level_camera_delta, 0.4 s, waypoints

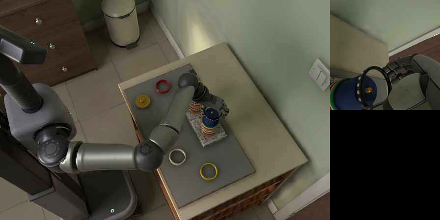R 133 1110 583, 0 100 -5, 98 -1 -20, 65, tips 12 0 105, 18 78 105, 4 78 105, -10 73 102. Base. Camera 2117, -4 88 47, 100 5 0

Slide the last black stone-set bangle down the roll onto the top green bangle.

R496520504500500500486t500507500i500495500m500499500r500500500 B500500500
